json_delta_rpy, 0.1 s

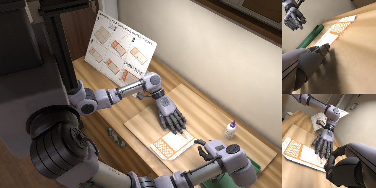R 525 -180 75, -2 30 -95, 5 95 30, 0, tips 33 78 94, 26 110 122, 5 41 64, -11 37 58, -27 36 55. L 492 86 -25, 15 -17 -97, -14 97 -19, 32, tips 56 -103 74, 31 -145 94, 5 -155 100, -20 -145 98, -44 -120 88. Base. Camera 100 -574 1033, 24 62 -75, 93 -37 0

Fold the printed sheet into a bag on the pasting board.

{"right": {"grip": 0.10, "thumb": {"thumb_x": -4.5, "thumb_y": -25.5, "thumb_z": 12.1}, "index": {"index_x": -0.2, "index_y": -1.5, "index_z": 1.8}, "middle": {"middle_x": 0.0, "middle_y": 13.3, "middle_z": 24.4}, "ring": {"ring_x": 0.0, "ring_y": 0.5, "ring_z": 2.0}}, "left": {"grip": 0.17, "index": {"index_x": -0.1, "index_y": 1.4, "index_z": 1.6}, "middle": {"middle_x": 0.0, "middle_y": 1.0, "middle_z": 1.2}}}
